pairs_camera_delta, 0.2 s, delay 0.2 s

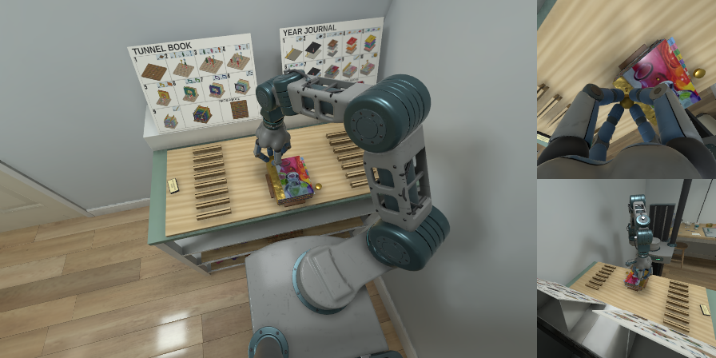R 14 -79 770, 0 53 85, 31 81 -50, 20, tips 0 -18 157, 19 0 158, 0 21 158, -20 0 158. Base. Head -10 58. Camera 737, 0 -53 -85

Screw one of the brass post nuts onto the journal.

position x=+0 y=+2 z=+3 rotation rx=+0.0 ry=-2.1 rz=-3.4 grip=-15 thumb thumb_x=+0 thumb_y=+8 thumb_z=-3 index index_x=-13 index_y=+0 index_z=-6 middle middle_x=+0 middle_y=-14 middle_z=-6 ring ring_x=+14 ring_y=+0 ring_z=-6
